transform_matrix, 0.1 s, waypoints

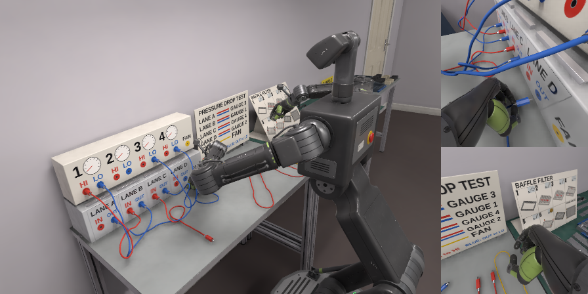R 492 -305 188, 35 47 -81, 71 -69 -9, 4, tips 17 33 107, 18 61 108, 6 43 74, -10 40 66, -22 39 59. L 555 218 25, 47 -23 -85, 1 -97 26, 0, tips 17 -38 106, 19 -54 107, 7 -45 63, -10 -43 56, -22 -42 51. Base. Camera -333 972 738, 62 -66 -42, -74 -66 -6
right matrix: 0.607 0.715 0.347 0.492 0.550 -0.693 0.466 -0.305 0.573 -0.092 -0.814 0.188; gripper: 0.004; thumb: 0.017 0.033 0.107; index: 0.018 0.061 0.108; middle: 0.006 0.043 0.074; ring: -0.010 0.040 0.066; little: -0.022 0.039 0.059
left matrix: 0.881 0.006 0.474 0.555 0.129 -0.965 -0.227 0.218 0.456 0.261 -0.851 0.025; gripper: 0.000; thumb: 0.017 -0.038 0.106; index: 0.019 -0.054 0.107; middle: 0.007 -0.045 0.063; ring: -0.010 -0.043 0.056; little: -0.022 -0.042 0.051
base: 0.000 0.000 0.000

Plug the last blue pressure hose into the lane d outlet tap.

right matrix: 0.607 0.715 0.347 0.491 0.550 -0.693 0.466 -0.305 0.574 -0.092 -0.814 0.188; thumb: 0.017 0.032 0.106; index: 0.018 0.062 0.108; little: -0.021 0.040 0.060
left matrix: 0.879 -0.012 0.476 0.555 0.113 -0.965 -0.235 0.219 0.462 0.261 -0.848 0.025; thumb: 0.018 -0.043 0.104; index: 0.020 -0.049 0.105; middle: 0.007 -0.044 0.063; ring: -0.011 -0.043 0.056
